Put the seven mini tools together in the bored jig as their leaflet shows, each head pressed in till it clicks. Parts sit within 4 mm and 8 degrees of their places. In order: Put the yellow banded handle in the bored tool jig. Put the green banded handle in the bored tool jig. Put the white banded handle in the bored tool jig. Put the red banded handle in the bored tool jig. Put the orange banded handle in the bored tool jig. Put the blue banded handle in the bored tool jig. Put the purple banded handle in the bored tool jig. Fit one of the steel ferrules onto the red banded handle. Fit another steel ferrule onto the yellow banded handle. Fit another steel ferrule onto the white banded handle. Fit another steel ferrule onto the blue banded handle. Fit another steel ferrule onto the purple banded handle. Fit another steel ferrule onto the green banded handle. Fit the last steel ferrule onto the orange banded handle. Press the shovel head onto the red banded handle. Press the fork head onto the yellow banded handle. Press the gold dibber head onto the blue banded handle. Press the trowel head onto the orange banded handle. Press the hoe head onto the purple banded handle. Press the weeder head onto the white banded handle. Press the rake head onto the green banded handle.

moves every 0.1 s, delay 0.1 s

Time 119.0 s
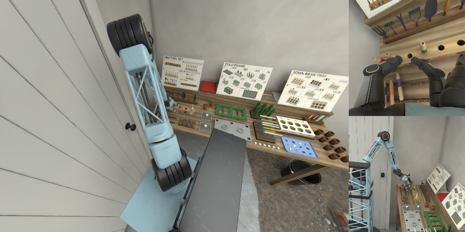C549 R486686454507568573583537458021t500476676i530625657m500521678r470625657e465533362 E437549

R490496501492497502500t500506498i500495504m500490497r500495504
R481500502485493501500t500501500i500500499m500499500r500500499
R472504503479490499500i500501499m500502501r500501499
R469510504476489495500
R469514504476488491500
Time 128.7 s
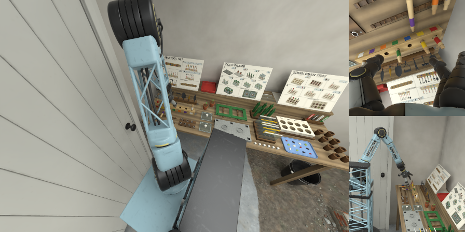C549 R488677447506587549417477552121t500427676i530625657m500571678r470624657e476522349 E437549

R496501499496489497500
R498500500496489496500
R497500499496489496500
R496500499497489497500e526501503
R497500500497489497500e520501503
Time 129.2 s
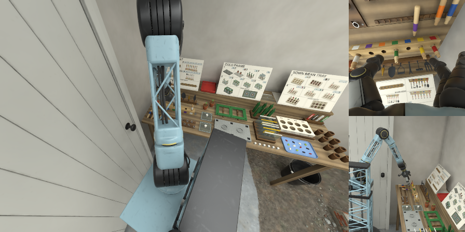C549 R486678446504590544407487535121t500427676i530625657m500571678r470624657e491521351 E437549

R497501500497489497500
R496501499496486496500e522503505
R495501498494481494500e524504505
R494501499494478493500e527506507
R493502499493476493500e530508509
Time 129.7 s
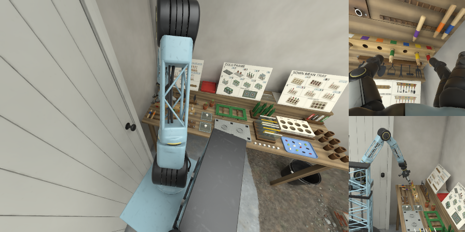C549 R484678446501593537400498508121t500427676i530625657m500571678r470624657e502522353 E437549

R493502499493473493500
R492502499492471493500
R492503499492469493500
R491503499491466493500
R489504499491463493500
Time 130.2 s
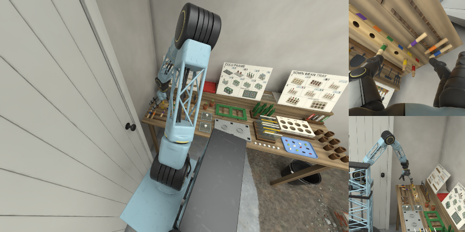C549 R479679445498597523411509455121t500427676i530625657m500571678r470624657e518527358 E437549

R488505499490461494500
R488506499490461495500
R489507499491463496500e522529524
R490508498492471497500e515526521
R493510499495484498500e506518516
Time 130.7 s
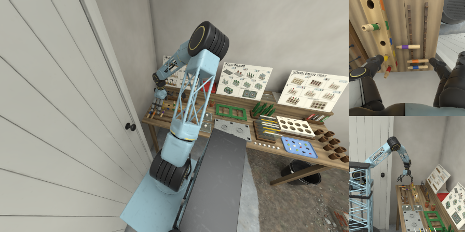C549 R473682444499600504463504407121t500427676i530625657m500571678r470624657e532540370 E437549

R495509499497494499500
R497506499499498500500
hold
R500501499500500500500
hold
hold
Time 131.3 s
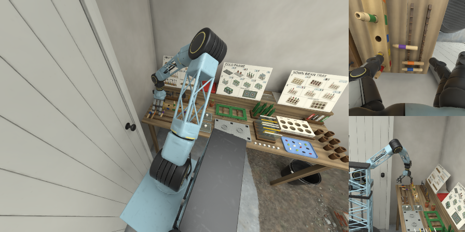C549 R472685443500600500473500404121t500427676i530625657m500571678r470624657e533546375 E437549

R500500500
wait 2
R500498500500505500500t500504500m500498500
R500496500500512500500t500508500m500495500
R499494500500522500500t500510500m500492500
R499492500500531500500t500510500m500490500
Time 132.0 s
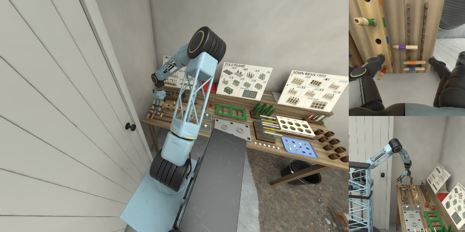C549 R472685443500600500461500408113t500431676i530625657m500568678r470624657e532545374 E437549

R500491500500538500500m500489500
R500491500499541500500t500505500m500489500
R500492500499543499500t500505500m500489500e481488493
R500492501500543499500t500506500m500489500
R500493501500541500500t500508500m500488500
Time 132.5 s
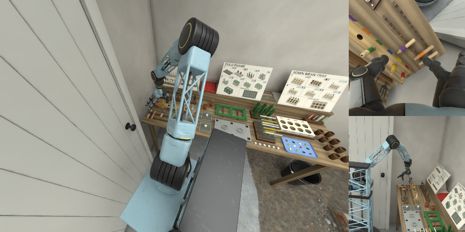C549 R472680443501600500409500459088t500440676i530625657m500552678r470624657e522538370 E437549

R500494501500538500500t500508500m500488500
R501496502500530499500t500508500m500488500
R501497501500523499500t500509500m500488500
R501500501500523500500t500510500m500488500
R501502502500526500500t500511500m500494500
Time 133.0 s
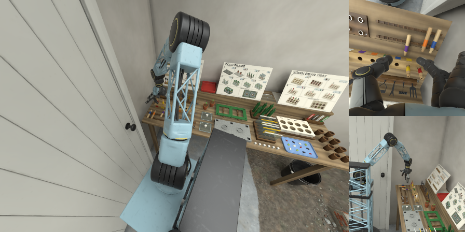C549 R472678444501600500402501518059t500452676i530625657m500534678r470624657e513533367 E437549

R500505502500533500500t500512500m500494500e488499501
R500506501500539500500t500512500e485499501
R500506500500542500500t500512500e482499501
R500506501500543499500t500504498i500499501m500493498r500499501e480498500
R500506501500543499500t500510497i500494505m500483495r500494505e479499500
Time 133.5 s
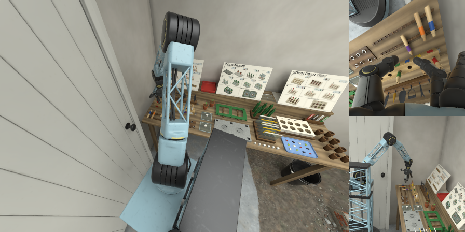C549 R472681445501600499436501577035t500468676i530625657m500526678r470624657e505532368 E437549

R500506500501543499500t500503500i500499500m500501500r500501500e480499499
R500506500501543499500t500505499i500499500m500498499r500501500
R500506500501543500500t500500501i500504497m500509502r500503497
R500506501501543500500
R500506500500543499500r500501499
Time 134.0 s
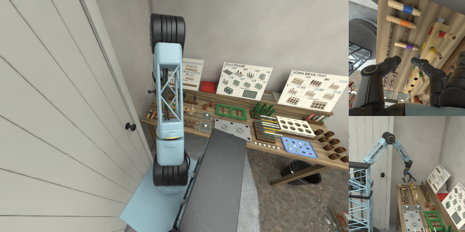C549 R472684445501600500513500599026t500473675i530625657m500522677r470623659e494532368 E437549

R500506500500543499500m500502501r500505496
R500507500501543499500r500505496
R500507500501542499500r500502498
R500507500501542499500e482503501
R500507500501543499500r500501499
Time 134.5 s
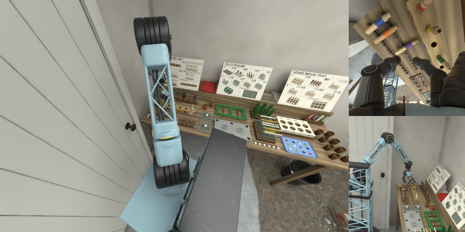C549 R472687446502600499581499559030t500472676i530625657m500526678r470624658e482534368 E437549

R500508500501543499500
R499509500501543499500
R500512500501541499500
R501520500501531500500
R500527501501520500500
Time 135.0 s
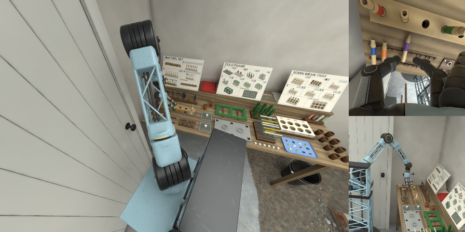C549 R472693446502600499599498484030t500472676i530625657m500525678r470623658e471537369 E437549

R501526501501510499500
R500518500
R500509499
R500504499
R500502500
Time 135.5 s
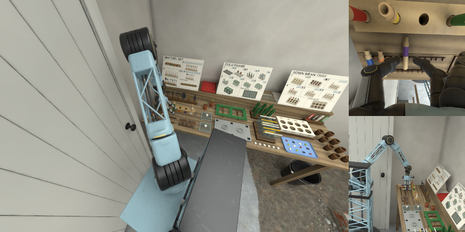C549 R473703446503600500596497471030t500472676i530625657m500525678r470623658e466543375 E437549

hold
R500500500
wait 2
R499506500
R498512500e503507507
R498516500e503509510
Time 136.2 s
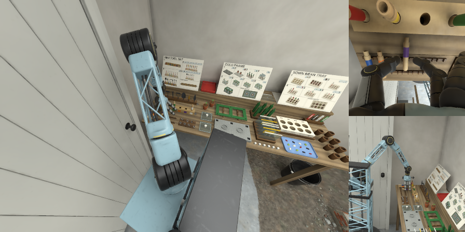C549 R472705446503600500596497472030t500472676i530625657m500525678r470623658e466544376 E437549

R500516500e501510510
R500514499e500509508
R500511499t500501500m500498500r500501499e500507505
R500506500t500505500m500495500e500504503
R500503500m500495500e500502502
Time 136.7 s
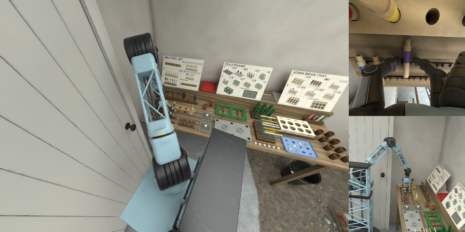C549 R472712446503600500596497472029t500473676i530625657m500525678r470623659e467549380 E437549

Rt500504500m500495500r500502498e500501501
Rt500504500m500495500
Rt500504500m500495500
Rt500504500m500495500
Rt500501500m500499500
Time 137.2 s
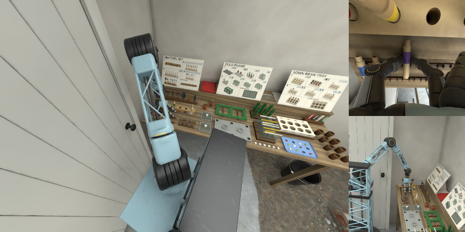C549 R472713446503600500596497472016t500479676i530625657m500518678r470622659e467549380 E437549

Rt500503499i500499501m500494497r500502498
Rt500507498i500495504m500488495r500498502
Rt500510496i500491508m500483493r500494505
R500499500m500485494r500492507
R500494500t500510496i500492506m500484494r500492506
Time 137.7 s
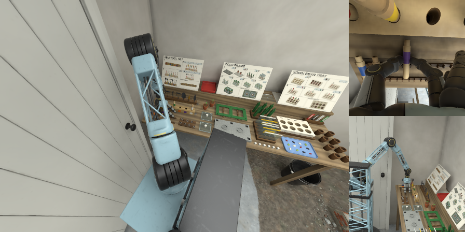C549 R472713446503600500596497472012t500480676i530619662m500516678r470617663e467549380 E437549

R500489498i500492506r500493505
R498485492503500499500i500492506r500494504
R496485485507500498500i500492505r500494504
R493491478509500497500i500496503
R492500474508500497500
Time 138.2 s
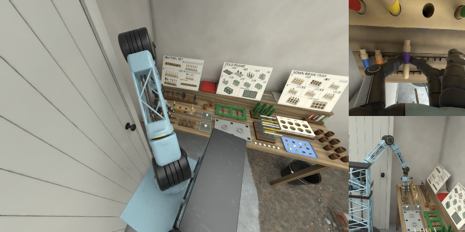C549 R471707442504600506596498472012t500480675i530607671m500516678r470607671e465544374 E437549

R494508481505500498500i500498501r500498501
R497512489i500500499
R499512496
R499509499r500497501
R500504500
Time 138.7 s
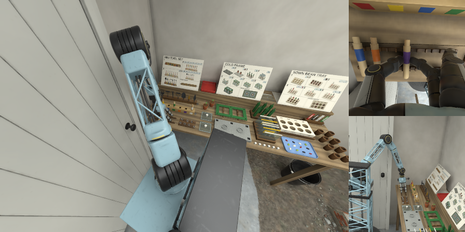C549 R469712435507599512596497472012t500480675i530602674m500516678r470604672e460542370 E437549

Rr500496502
Rr500494503
hold
Rt500507497i500505497m500488495r500497502
R499501500t500502499i500502499m500496499r500499500
Rt500499500i500501500m500501500r500501500
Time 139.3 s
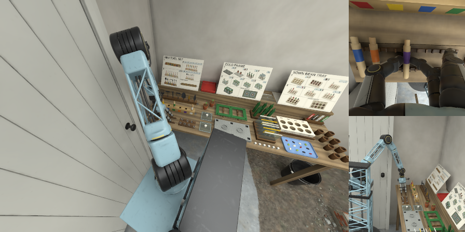C549 R469712435507599512596497471013t500480675i530602674m500516678r470601674e459543371 E437549

Ri500499500
R500500500t500499500m500501500
Rt500499500i500498502r500500499
Rt500497500i500501500m500504500r500502499
Rt500494500i500508495m500507499r500509494
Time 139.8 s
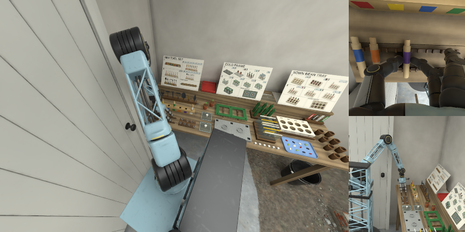C549 R469712435507599512596497471017t500478676i530601674m500518678r470603673e459543371 E437549

Rt500495500i500514491m500506499r500514490
Rt500498500i500517488m500503500r500514490
R500499500r500515488
R500494500i500507494r500509493
R500490500i500505496
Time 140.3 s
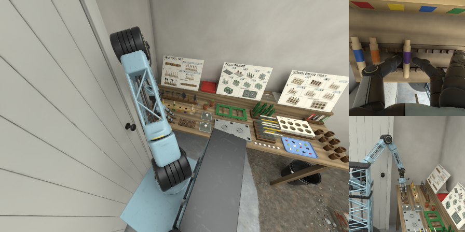C549 R469712435507599512596497471027t500474676i530618663m500524678r470621660e460543371 E437549

R500487500i500505496
R500488500i500508493
R500493500i500505495
hold
Rr500501499
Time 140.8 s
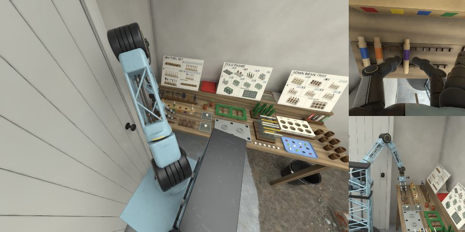C549 R469707435507599512596497471027t500474676i530624658m500524678r470624657e460539368 E437549

hold
R499499500t500501500m500498500
R496498504499500501500t500504500m500495500
R491496510498500501500
R484493520494499502500i500499501m500496499r500499501
R476491528491499504500t500501500i500501500m500499500
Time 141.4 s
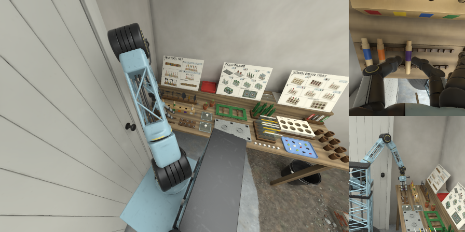C549 R467706437506599511596498471021t500476676i530625657m500521678r470625656e460540368 E437549

R473491531490500505500t500501500i500500501m500498500
R474493530490500505500t500504499i500497503m500493498r500497503e505519522
R481497522493499504500t500501500i500499501m500499500r500500499
R489502513496499502500i500501499m500502501
R495503505
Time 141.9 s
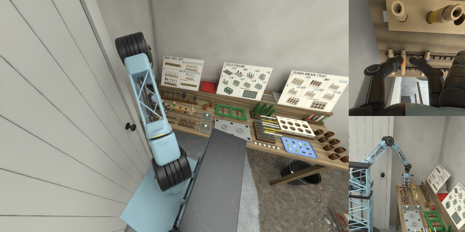C549 R454702451499600495596499473013t500479675i530622659m500515677r470624658e461548377 E437549

R498501502r500503497
R500500501m500501500r500503497
Rr500503497
hold
Rr500506495
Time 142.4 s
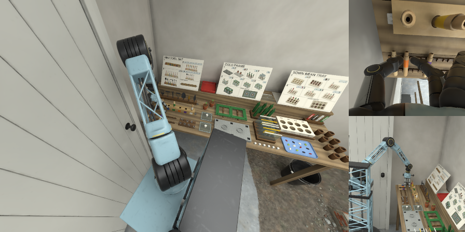C549 R453703453499600493596500473017t500479675i530623658m500519678r470619662e460550378 E437549

R501501500
R500506500r500505496
R499511500r500503497
R499515500
R500517500
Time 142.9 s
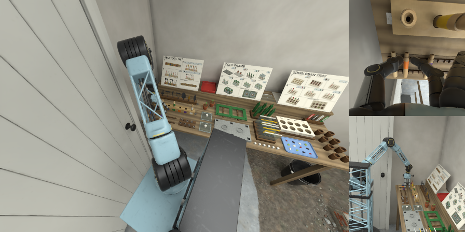C549 R453706453499600493596500473017t500479675i530623658m500519678r470623658e460552379 E437549

R500515500500501500500
R500510500t500501501m500498500
R500505500t500504501m500495500
R500503499m500495500
Rt500506500m500495500
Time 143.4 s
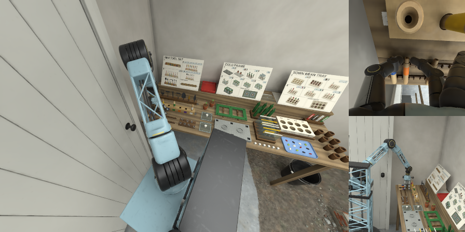C549 R453712453499600493596500472014t500480676i530623658m500517678r470625657e459556382 E437549

Rt500502499m500499499
R500500500t500505498i500500499m500493497r500498502
Rt500508496i500496503m500486494r500493506
Rt500510496i500493506m500483493r500493506
Rt500510496i500493505r500492506
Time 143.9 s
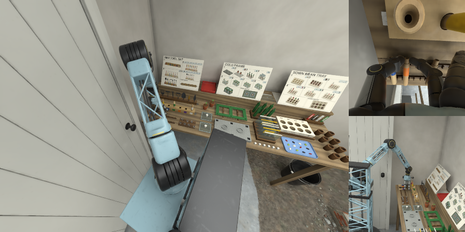C549 R453713453499600493596500472008t500483676i530619662m500515678r470623659e459556383 E437549

Rt500510496i500495504r500492506
Ri500495503r500492506
Ri500493504r500492505
R500494500r500492505
R500488500501500501500i500493504r500492505
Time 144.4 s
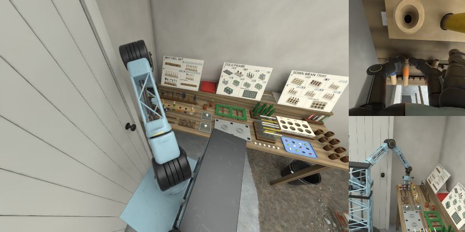C549 R453713453498600493596500472007t500483676i530608669m500514678r470610668e459556383 E437549

R502481499505500501500i500493504r500492505
R505475498510500501500i500493504r500492504
R512469498518500500500t500507498m500491497r500495502
R521466498524501500500t500507498i500497501r500497501
R527469498526502499500t500499502i500526482m500504503r500527482
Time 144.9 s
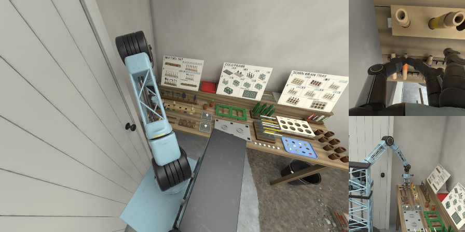C549 R455702453497600509596505473000t500488674i530599675m500506675r470598675e462544373 E437549

R530475499525503498500t500502502m500501503
R530479500525503497500t500503501m500499502
R521486500517502497500t500501500m500499500
R509495499507501498500t500506497i500499500m500492496r500499500
R501501501t500505498i500495504m500494498r500495504
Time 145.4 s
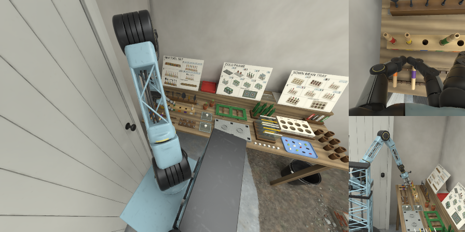C549 R469689453501587549595514474000t500488677i530624657m500509678r470624657e470530360 E437549

Ri500494505r500495505
Rt500504499i500492506r500498501
Ri500492506m500495498r500500499
Rr500498502
Ri500496503r500494504
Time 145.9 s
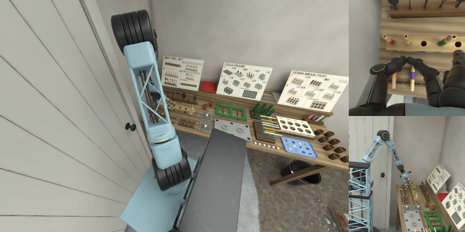C549 R469689453502587550595513473000t500489676i530615665m500508678r470617663e470530360 E437549

Rt500503498m500496498r500494504
Rr500500499
Rr500507495
hold
Rt500502499i500501499m500498499r500505496
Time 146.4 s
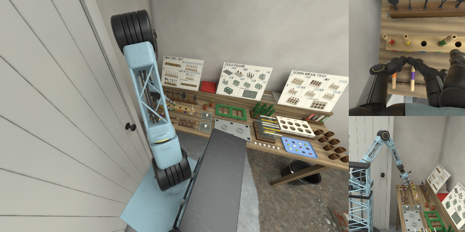C549 R469689453502587550595513473000t500488676i530611668m500508678r470610669e469530360 E437549

Rt500497500i500506496m500504500r500505496
Rt500490500i500511491m500511500r500507494
Rt500488500i500512490m500513501r500509492
Rt500491500
Rm500505500
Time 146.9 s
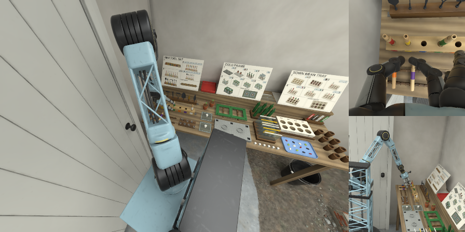C549 R469689453502587550595513473012t500481676i530620660m500517678r470621660e469530360 E437549

hold
hold
R497501500499500500500t500502499m500497499
R492503500495500500500t500505499i500498502m500492498r500497503
R485506499490499500500t500501500i500501500m500499500r500501500
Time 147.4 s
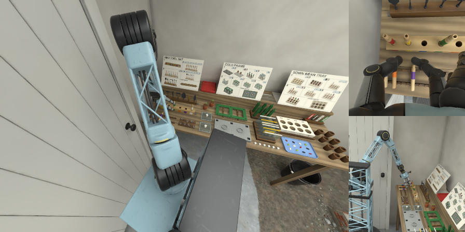C549 R468689453502587548595513473019t500477676i530624657m500520678r470624657e469530360 E437549

R478510500483499501500t500504499i500498502m500495498r500498502
R474513500477499501500t500499501i500501500m500502501r500501499e485518517
R474517501474498501500m500502501e499525530
R477521502472498501500r500504496e509533541
R483521502477499502500
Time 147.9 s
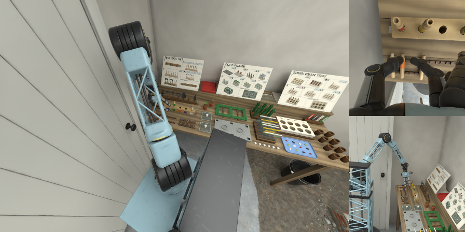C549 R456696452500599514596504472016t500479676i530624657m500518678r470622660e462538367 E437549

R491517502485499502500
R497511500492499501500r500504496
R500506500r500503497
R499503500499500501500
hold
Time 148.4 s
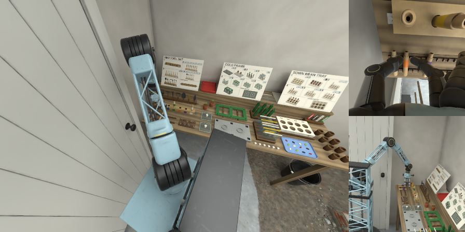C549 R453703452499600494596500473017t500479676i530624657m500519678r470621660e464549379 E437549

hold
Rr500503497
hold
R501503500
R501508501r500503497
R500514501
